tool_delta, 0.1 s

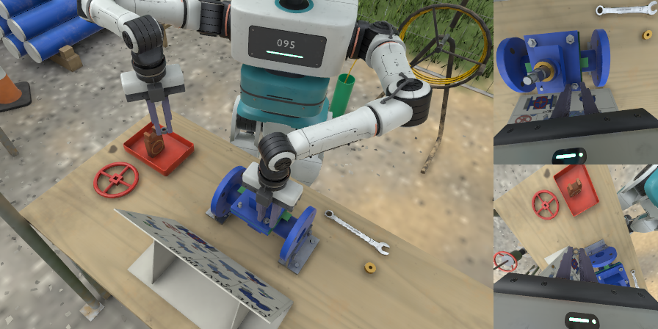R -193 649 637, 0 100 0, 95 0 31, 16. L 73 788 460, 0 100 0, 85 0 -53, 23. Base. Camera 962, 2 78 63, 100 -3 0

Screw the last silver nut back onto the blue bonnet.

R500500500500500500484 L500500500500500444500 B500500500
